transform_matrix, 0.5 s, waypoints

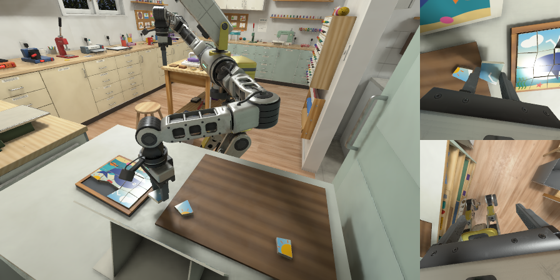R 298 -167 296, 0 0 -100, 0 -100 0, 110. L 349 527 64, -1 0 -100, 50 -87 0, 43. Base. Camera 306 934 510, -21 -81 -55, -97 22 4
right matrix: 1.000 0.000 0.001 0.298 0.000 -1.000 0.000 -0.167 0.001 0.000 -1.000 0.296; gripper: 0.110
left matrix: 0.867 0.499 -0.008 0.349 0.499 -0.867 -0.005 0.527 -0.009 0.000 -1.000 0.064; gripper: 0.043
base: 0.000 0.000 0.000

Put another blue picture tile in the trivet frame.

right matrix: 1.000 0.000 0.000 0.298 0.000 -1.000 0.000 -0.167 0.000 0.000 -1.000 0.296
left matrix: 0.920 -0.392 -0.002 0.482 -0.392 -0.920 0.003 0.466 -0.003 -0.002 -1.000 0.054; gripper: 0.037
